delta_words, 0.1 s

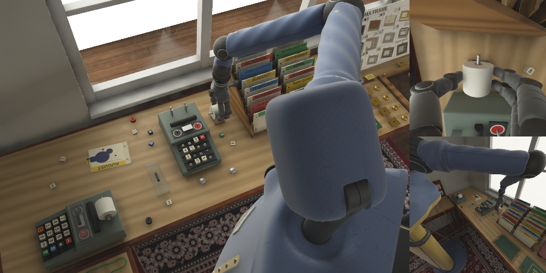R 105 1284 976, 0 100 0, 41 0 -91, 59, tips 0 -41 176, 15 40 178, -15 40 178. Base. Camera 1357, 3 84 54, 100 -3 0

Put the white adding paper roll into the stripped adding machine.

R left 15 up 53 near 3 tipaway 0 close 15t500512498i500490499m500491498 B500500500
